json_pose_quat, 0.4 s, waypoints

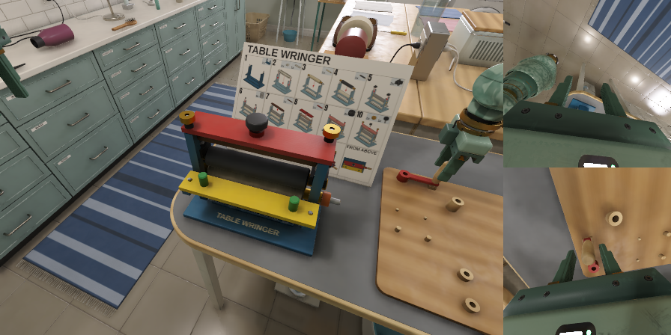R 647 -405 71, -2 -1 -100, -96 27 1, 44. L 496 463 286, 0 1 -100, 100 5 0, 54. Base. Head 7 45. Camera 180 10 497, 70 8 -71, 12 -99 0
{"right": {"position": [0.647, -0.405, 0.071], "rotation": [0.010, 0.604, -0.797, 0.000], "gripper": 0.044}, "left": {"position": [0.496, 0.463, 0.286], "rotation": [0.005, -0.689, -0.725, -0.001], "gripper": 0.054}, "base": [0.000, 0.000, 0.000], "head": [0.117, 0.791]}

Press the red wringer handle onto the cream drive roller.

{"right": {"position": [0.646, -0.405, 0.066]}, "head": [0.118, 0.791]}
